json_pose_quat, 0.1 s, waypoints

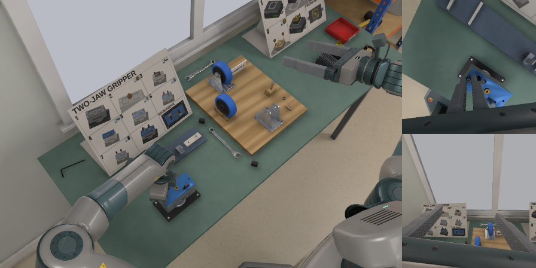R 500 -342 515, 94 17 -30, 10 -97 -24, 128. L 553 114 114, -1 0 -100, 67 -74 0, 12. Base. Camera 173 350 1212, 37 -38 -85, -66 -75 4
{"right": {"position": [0.500, -0.342, 0.515], "rotation": [0.128, -0.806, 0.030, -0.576], "gripper": 0.128}, "left": {"position": [0.553, 0.114, 0.114], "rotation": [0.002, -0.934, -0.358, 0.003], "gripper": 0.012}, "base": [0.000, 0.000, 0.000]}

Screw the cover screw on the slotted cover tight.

{"right": {"rotation": [0.128, -0.806, 0.030, -0.577]}, "left": {"rotation": [0.002, -0.742, -0.670, 0.002]}}
